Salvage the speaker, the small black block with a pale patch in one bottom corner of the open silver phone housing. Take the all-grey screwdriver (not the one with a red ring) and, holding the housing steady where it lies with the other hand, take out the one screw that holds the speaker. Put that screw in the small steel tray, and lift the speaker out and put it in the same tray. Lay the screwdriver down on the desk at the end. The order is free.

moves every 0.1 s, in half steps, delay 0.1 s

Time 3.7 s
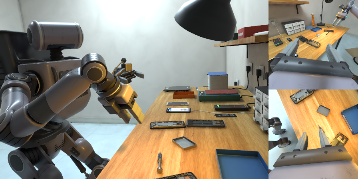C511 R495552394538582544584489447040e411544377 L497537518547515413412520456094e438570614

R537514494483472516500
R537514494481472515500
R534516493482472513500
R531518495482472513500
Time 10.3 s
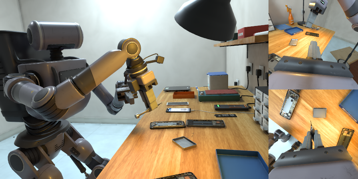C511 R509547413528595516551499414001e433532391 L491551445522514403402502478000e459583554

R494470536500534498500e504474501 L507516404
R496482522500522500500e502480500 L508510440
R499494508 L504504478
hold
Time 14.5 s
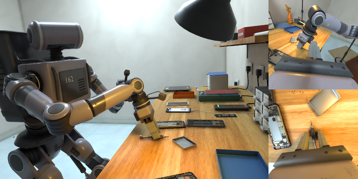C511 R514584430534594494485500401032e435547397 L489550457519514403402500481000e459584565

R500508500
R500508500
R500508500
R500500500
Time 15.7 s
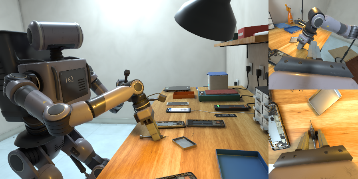C511 R514585430534594494485500401032e434547397 L489549457519514403402500481000e459584565

hold
hold
hold
hold
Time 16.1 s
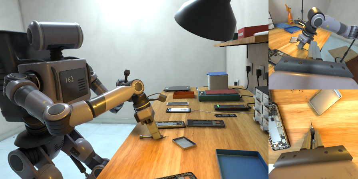C511 R514585430534594494485500401013e434547398 L489549457519514403402500481000e459584565

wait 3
R496468499500494498500
R492436499500486498500
R492418501500482498500
R492424501500482500500 L501500494
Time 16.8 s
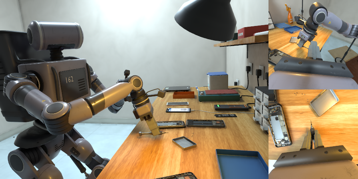C511 R513579430535594496489500401013e434545396 L489549457519514403402500481000e459584565

R492424501500484500500 L507506467
R492424501500484500500 L512510437
R492424501500484500500 L515514419
R492426501502484500500 L515514417
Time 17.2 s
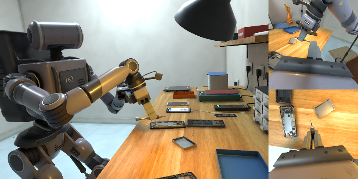C511 R511562430536593500501500400013e435537394 L491551450519514403402500481000e460583559

R492436501502486498500 L515514419
R494448499500488498500 L514512423
R496472501500492500500 L511512435500500500500
R500488500 L510508449
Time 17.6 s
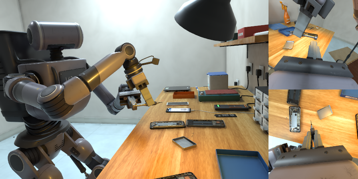C511 R510549430536593505512500401013e436531393 L493553433518514403402500481000e461580546

L506506473
hold
hold
R500502500500500500504
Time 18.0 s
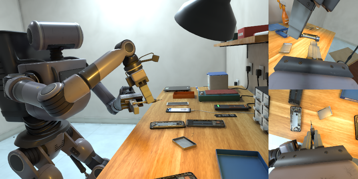C511 R510548430536593505513501401013e436530393 L495555427518514403402500481000e461578540

R500504500 L500500500
R500508500
R500510500
R500510500
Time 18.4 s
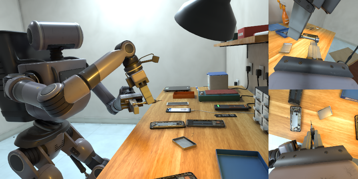C511 R510549430536593505513501401013e436530393 L495555427519514403402500481000e461578540

R500510500
R500498500
hold
hold
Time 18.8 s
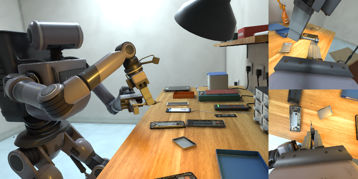C511 R510549430535593505513501401013e436531393 L495555427518514403402500481000e461578540

hold
hold
hold
R500500500501500484500
R502500500503500468500
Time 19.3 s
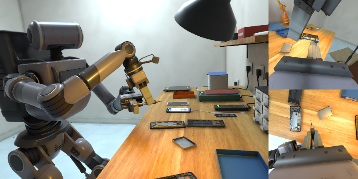C511 R510549430536593505513501401013e436531393 L495555427518514403402500481000e461578540

R502500500506502462500
R504500501506500462500
R504500501504500460500
R502500500504500460500
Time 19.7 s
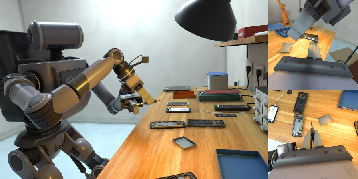C511 R510548430559580508513500401014e428536387 L495555427518515403402500481000e461578540

R502502500506500461500
R502502502506500461500 L500498500
R502500500506500461504
R502500502504500460500
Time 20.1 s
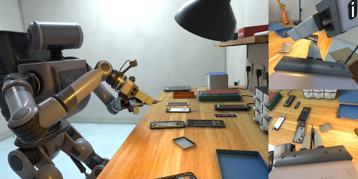C511 R511548430579560510513500401014e419544382 L495555427518514403402500482000e461578540

R500500500504500460500
R500500502504500460500
R500500500506500461500
R500500500506500464500
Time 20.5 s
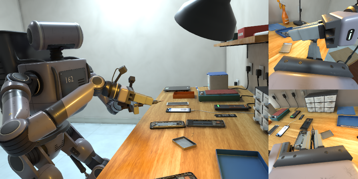C511 R511548431593536512513500401014e410552380 L495555427518514403402500482000e461578540

R500500500504500476500
R500500502
R500502502
hold
